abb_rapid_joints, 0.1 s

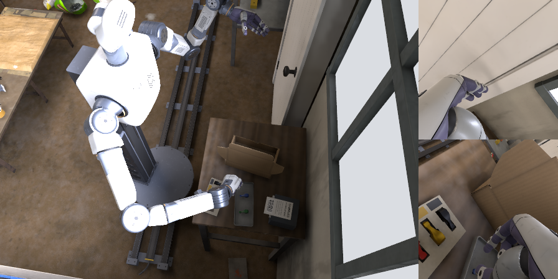R joints 52 47 -76 87 98 -44 -80, 544 -160 63, 31 5 -95, -13 99 1, 10, tips 15 29 124, 16 65 125, 7 44 69, -10 40 61, -22 40 55. L joints 8 35 47 130 66 -89 89, 458 406 450, 65 -73 -21, -66 -68 32, 96, tips 15 12 123, 21 -106 124, 4 -106 125, -13 -107 122, -28 -104 102. Torso joints 841. Base. Camera 637 -630 1435, -18 44 -88, 95 32 -3
T_ROB_R: MoveAbsJ [52.5,46.7,-76.5,87.3,97.8,-43.8,-80.4], vmax, fine, tool0;
T_ROB_R: g_MoveTo 10.1;
T_ROB_R: Set_thumb [15.0,29.2,124.1];
T_ROB_R: Set_index [15.6,64.9,125.4];
T_ROB_R: Set_middle [6.6,43.7,68.9];
T_ROB_R: Set_ring [-9.8,40.4,61.2];
T_ROB_R: Set_little [-21.8,40.0,54.9];
T_ROB_L: MoveAbsJ [7.7,34.8,47.0,130.5,65.9,-88.7,89.0], vmax, fine, tool0;
T_ROB_L: g_MoveTo 96.0;
T_ROB_L: Set_thumb [15.0,12.0,123.1];
T_ROB_L: Set_index [21.1,-105.6,124.2];
T_ROB_L: Set_middle [4.0,-106.2,125.3];
T_ROB_L: Set_ring [-12.6,-106.9,121.5];
T_ROB_L: Set_little [-28.2,-104.4,102.2];
Set_torso [841.0];
Set_base [0.0,0.0,0.0];

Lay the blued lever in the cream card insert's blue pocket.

T_ROB_R: MoveAbsJ [53.8,38.8,-72.8,73.2,104.0,-51.2,-98.6], vmax, fine, tool0;
T_ROB_R: g_MoveTo 9.9;
T_ROB_R: Set_thumb [15.1,29.0,124.1];
T_ROB_R: Set_index [15.3,63.9,125.9];
T_ROB_R: Set_middle [6.6,42.7,72.9];
T_ROB_R: Set_ring [-9.8,41.1,63.6];
T_ROB_R: Set_little [-21.0,39.5,57.4];
T_ROB_L: MoveAbsJ [7.6,34.8,47.3,130.6,66.1,-88.8,89.0], vmax, fine, tool0;
Set_base [-0.1,0.2,0.0];
